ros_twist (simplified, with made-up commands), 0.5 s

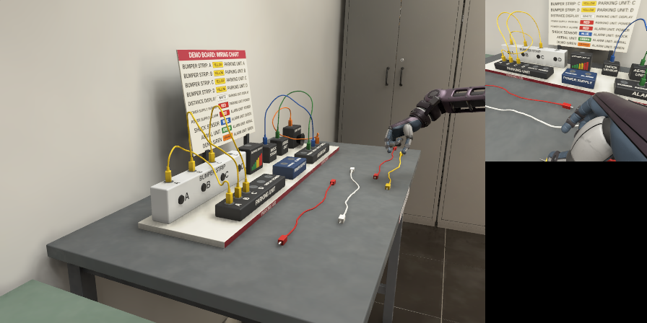R 172 -588 115, 29 55 -79, 87 -49 -2, 16, tips 13 19 105, 13 59 105, 5 36 62, -9 33 55, -18 33 50. Base. Camera 703 549 396, -6 -96 -26, -100 7 -1

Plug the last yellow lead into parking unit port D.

twist: {linear: {x: 0.007, y: -0.005, z: -0.125}, angular: {x: 0.00, y: 0.02, z: 0.00}}
gripper: {position: 0.016}
thumb: {thumb_x: 0.000, thumb_y: 0.000, thumb_z: 0.000}
index: {index_x: 0.000, index_y: 0.000, index_z: 0.000}
middle: {middle_x: 0.000, middle_y: 0.000, middle_z: 0.000}
ring: {ring_x: 0.000, ring_y: 0.000, ring_z: 0.000}
little: {little_x: 0.000, little_y: 0.000, little_z: 0.000}
cmd_vel: {linear: {x: 0.000, y: 0.000}, angular: {z: 0.000}}
